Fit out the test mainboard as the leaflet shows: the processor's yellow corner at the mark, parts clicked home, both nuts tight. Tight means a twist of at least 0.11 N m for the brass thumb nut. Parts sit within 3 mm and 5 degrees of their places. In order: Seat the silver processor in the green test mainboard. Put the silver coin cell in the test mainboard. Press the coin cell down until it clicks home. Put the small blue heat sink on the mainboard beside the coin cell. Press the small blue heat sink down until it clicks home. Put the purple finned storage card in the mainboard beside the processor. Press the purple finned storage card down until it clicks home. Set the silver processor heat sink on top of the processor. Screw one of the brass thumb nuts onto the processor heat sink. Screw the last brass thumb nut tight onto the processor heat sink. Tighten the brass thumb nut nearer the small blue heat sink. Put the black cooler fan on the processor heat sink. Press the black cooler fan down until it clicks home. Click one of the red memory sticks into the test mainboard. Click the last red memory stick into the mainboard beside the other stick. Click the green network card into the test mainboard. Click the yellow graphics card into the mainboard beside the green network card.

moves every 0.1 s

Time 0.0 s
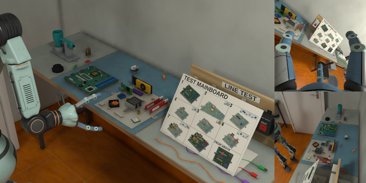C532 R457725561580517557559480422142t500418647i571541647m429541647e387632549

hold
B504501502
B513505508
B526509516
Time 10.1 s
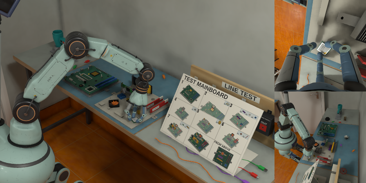C532 R497786630476596487584528546029t500479647i521511647m479511647e435684628

Rt500501499
hold
hold
Rt500502499i494499498m505498498
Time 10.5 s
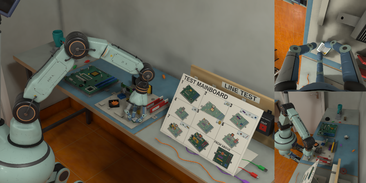C532 R497786629476596487584528546028t500480646i521510646m480510646e435684628

Rt500503498i493498497m506498497
R500500499i492497497m507497497
Rt500503499i491497497m508497497
Rt500500501i493499498m506499498
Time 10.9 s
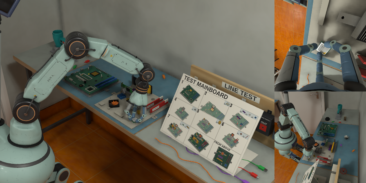C532 R497786629476596487584528546025t500483644i520509646m480509646e435684628

hold
hold
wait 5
R498489504501497499500
R495479509503493498500
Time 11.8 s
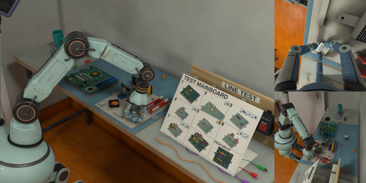C532 R497785630476596487584527548025t500483645i520509646m480509646e434683628

R489476518506485495500
R485480525510477490500
R482485529511474486500
R482489529510474483500
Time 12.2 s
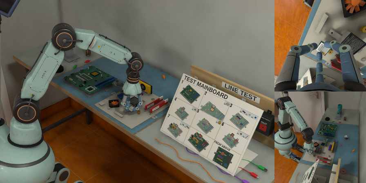C532 R492776640493600495568509573025t500483645i520509646m480509646e419673628

R483492529509475481500
R483493528508475480500
R483495528506474480500
R483496530504474480500
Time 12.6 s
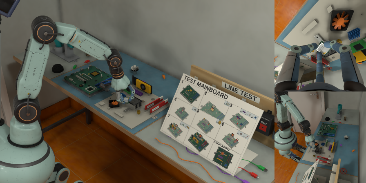C532 R485773653522597509534484593025t500483645i520509646m480509646e400665626

R482496533502473481500
R481496535500471483500
R480497538497468486500
R480498540494467490500
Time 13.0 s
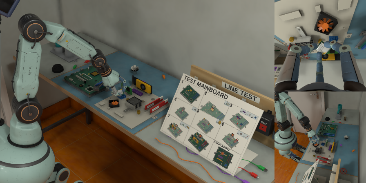C532 R478771666538590521493480598025t500483645i520509646m480509646e390662623

R480499541492467493500
R479499543491467493500
R478499543491466492500
R479500542492466492500
